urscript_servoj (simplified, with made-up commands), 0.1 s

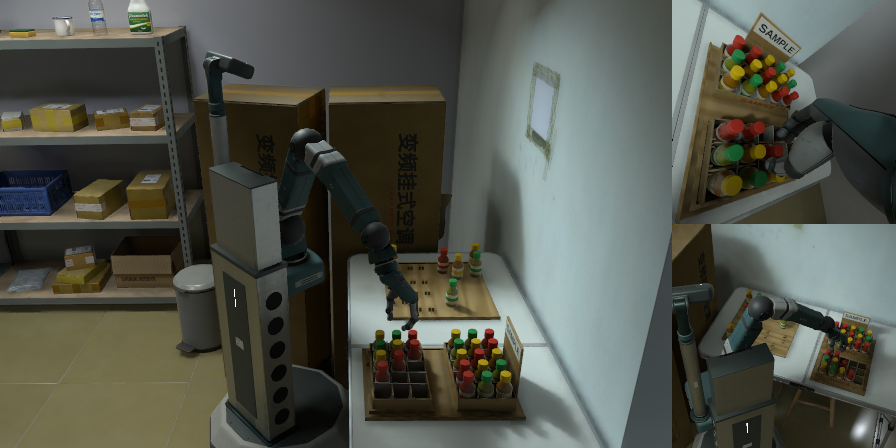R joints 94 17 109 22 -16, 29 -537 169, -16 7 -98, 15 -98 -10, 37, tips 15 21 124, 21 73 125, 4 73 125. Torso joints 468. Base. Camera -965 -1462 1063, 59 70 -41, 76 -65 -2
servoj([1.6380, 0.2953, 1.9024, 0.3798, -0.2787])
rq_move(157)
set_thumb([0.015, 0.021, 0.124])
set_index([0.021, 0.073, 0.125])
set_middle([0.004, 0.073, 0.125])
set_torso([0.468])
set_base([0.000, 0.000, 0.0000])

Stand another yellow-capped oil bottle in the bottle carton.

servoj([1.5386, 0.2398, 1.9793, 0.3539, -0.2448])
set_middle([0.004, 0.074, 0.125])
set_base([0.000, 0.000, 0.0001])
